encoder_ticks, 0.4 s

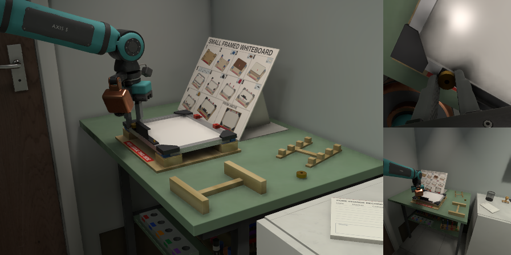R joints -1 -5 115 0 68 143, 595 13 865, 3 0 -100, 62 -78 2, 22. Base. Camera 58 -1116 1258, 52 80 -32, 83 -56 -5
2032,1993,3356,2048,2821,3674,22,0,0,2048

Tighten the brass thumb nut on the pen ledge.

2033,1994,3355,2050,2823,3921,0,0,0,2048
